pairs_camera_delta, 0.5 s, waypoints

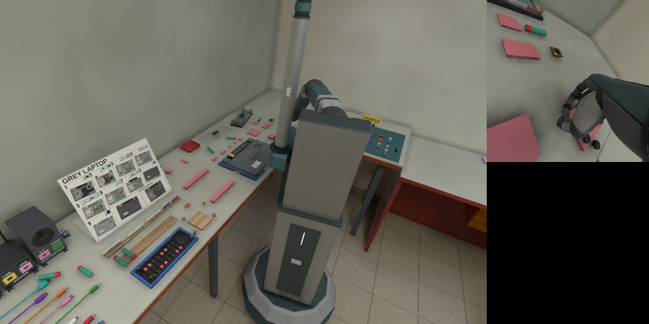R 316 -229 1938, -6 81 58, 0 -58 81, 3, tips 19 33 106, 18 59 108, 7 44 66. Base. Camera 1737, 5 -81 -58

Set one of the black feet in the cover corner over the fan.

position x=-24 y=-47 z=-67 rotation rx=+0.3 ry=-2.3 rz=-1.8 grip=-3 thumb thumb_x=-1 thumb_y=+2 thumb_z=-1 index index_x=+1 index_y=-4 index_z=-2 middle middle_x=+0 middle_y=+1 middle_z=-3 | base forward=+0 left=+0 turn_left=+0.0
